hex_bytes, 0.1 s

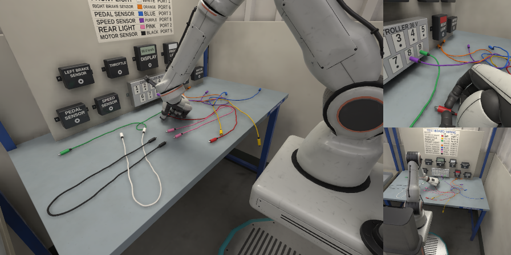R -127 424 811, -42 86 28, 55 0 84, 0, tips 25 53 154, 26 78 156, 9 62 92, -14 58 82, -30 59 74. Base. Camera 422, -1 52 86, 100 2 0

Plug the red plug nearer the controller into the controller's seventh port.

8098037F3800800800FFF80080080080080080080080F7F27F980C7F4800800800800800800
